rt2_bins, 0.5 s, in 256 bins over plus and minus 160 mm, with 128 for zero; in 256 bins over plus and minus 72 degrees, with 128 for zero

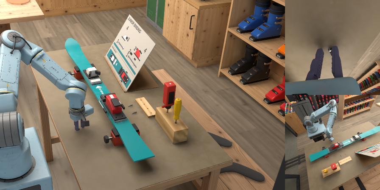R 365 196 20, -1 1 -100, -94 -35 0, 21. Base. Camera 38 -1106 1069, 37 75 -55, 91 -41 5

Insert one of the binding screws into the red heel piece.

0 126 125 143 165 141 134 182 128 128 128
